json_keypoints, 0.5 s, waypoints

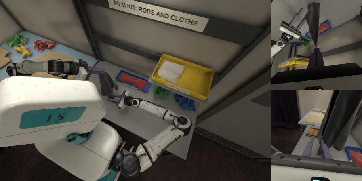R 369 109 124, -2 91 -42, 100 3 0, 30. L 421 136 372, 65 -35 -67, 48 88 0, 2. Base. Camera 77 -259 973, 44 22 -87, 43 -90 -1
{"right": {"points": [372.0, 0.4, 174.7, 344.0, 108.5, 124.2, 394.0, 109.9, 124.1]}, "left": {"points": [342.8, 178.5, 452.2, 426.3, 145.5, 371.8, 415.8, 126.2, 371.9]}, "base": [0.0, 0.0, 0.000]}

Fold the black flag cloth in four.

{"right": {"points": [371.7, 3.2, 173.5, 344.0, 111.4, 122.9, 394.1, 112.6, 122.9]}, "left": {"points": [342.8, 178.7, 452.2, 425.8, 144.8, 371.8, 416.3, 127.2, 371.9]}, "base": [-0.1, 0.0, 0.000]}
